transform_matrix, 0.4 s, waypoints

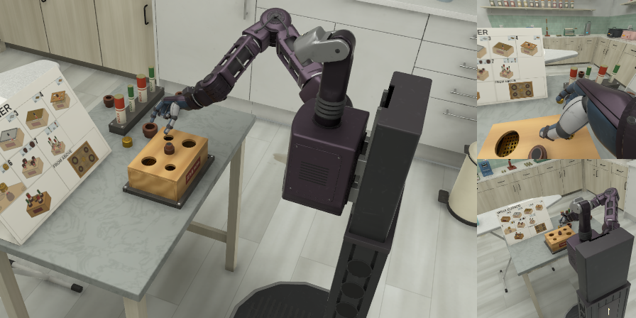R 523 -55 148, 29 57 -77, 89 -45 0, 38, tips 13 5 105, 12 74 105, 5 37 59, -8 34 51, -18 33 47. Base. Camera -91 988 996, 26 -73 -63, -93 -37 5
matrix: 0.347 0.891 0.293 0.523 0.683 -0.455 0.571 -0.055 0.642 0.002 -0.766 0.148; gripper: 0.038; thumb: 0.013 0.005 0.105; index: 0.012 0.074 0.105; middle: 0.005 0.037 0.059; ring: -0.008 0.034 0.051; little: -0.018 0.033 0.047
base: 0.000 0.000 0.000

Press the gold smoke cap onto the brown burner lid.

matrix: 0.174 0.975 0.136 0.607 0.772 -0.221 0.596 -0.087 0.611 0.002 -0.792 0.132; thumb: 0.013 0.004 0.105; middle: 0.005 0.037 0.062; ring: -0.008 0.034 0.054; little: -0.017 0.033 0.049
